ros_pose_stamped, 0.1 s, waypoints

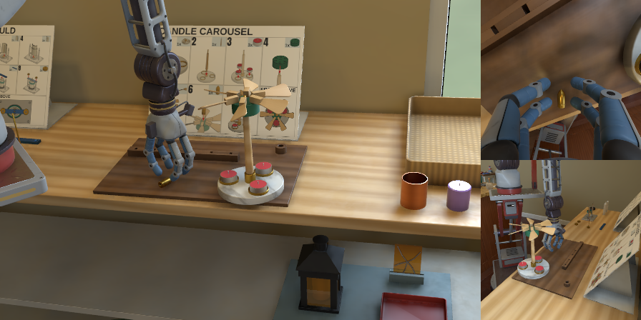R 578 162 40, 1 0 -100, 34 -94 0, 31, tips 18 -23 147, 18 23 147, -18 23 147, -18 -23 147. Base. Camera 59 -1078 731, 44 77 -45, 85 -52 -7
pose: {position: {x: 0.5780, y: 0.1618, z: 0.0400}, orientation: {x: -0.985, y: -0.175, z: -0.004, w: 0.002}}
gripper: {position: 0.0305}
thumb: {thumb_x: 0.0185, thumb_y: -0.0233, thumb_z: 0.1465}
index: {index_x: 0.0184, index_y: 0.0232, index_z: 0.1468}
middle: {middle_x: -0.0184, middle_y: 0.0233, middle_z: 0.1467}
ring: {ring_x: -0.0184, ring_y: -0.0233, ring_z: 0.1468}
base: {forward: 0.0000, left: 0.0000, turn_left: 0.000}

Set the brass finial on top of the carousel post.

pose: {position: {x: 0.5781, y: 0.1618, z: 0.0243}, orientation: {x: -0.984, y: -0.180, z: -0.008, w: 0.001}}
gripper: {position: 0.0251}
thumb: {thumb_x: 0.0185, thumb_y: -0.0203, thumb_z: 0.1458}
index: {index_x: 0.0184, index_y: 0.0182, index_z: 0.1457}
middle: {middle_x: -0.0184, middle_y: 0.0186, middle_z: 0.1456}
ring: {ring_x: -0.0184, ring_y: -0.0186, ring_z: 0.1456}
